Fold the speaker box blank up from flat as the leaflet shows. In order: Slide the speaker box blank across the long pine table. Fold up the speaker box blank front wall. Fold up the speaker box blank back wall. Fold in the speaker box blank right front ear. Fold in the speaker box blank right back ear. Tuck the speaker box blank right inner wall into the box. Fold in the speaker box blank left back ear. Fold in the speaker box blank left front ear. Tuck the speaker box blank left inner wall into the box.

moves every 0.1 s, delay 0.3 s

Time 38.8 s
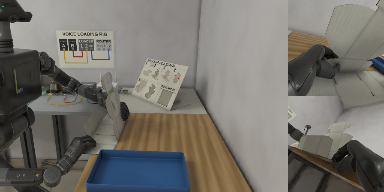C518 R439638501557525578515403520000t516541624i521553625m504553624r487553622l473549609e339633438 L470626551512542410405532503000t518455620i523439625m505440625r487442622l473442609e380605640

Li499501499
hold
Lt497512504i498499500m499502500r500503500l500503500
Rm500493497l500499500 Li498497501m499504500r500506500l500505500
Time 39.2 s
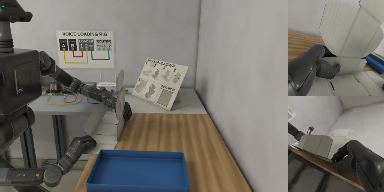C518 R439638501557525578515403520000t516541624i521553625m504553624r487553622l473549609e339633438 L473624548505542409406532510001t518455620i523438625m505440625r487442622l473441609e385605638

Li499497501l500505500
Lm500504500r500505500
Lm500502500
Lt501489497i500506498m500502499r500497500l500496500
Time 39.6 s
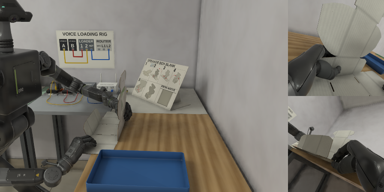C518 R439638501557525578515403520000t516541624i521553625m504553624r487553622l473549609e339633438 L473624547505542409406531510009t516464623i521437625m504442625r487444622l473444609e385605637

Lt502477491i499512496m501504497
Lt503470486i499516494m501507496
Lt503479490
Lt501487494i500511496m500505498
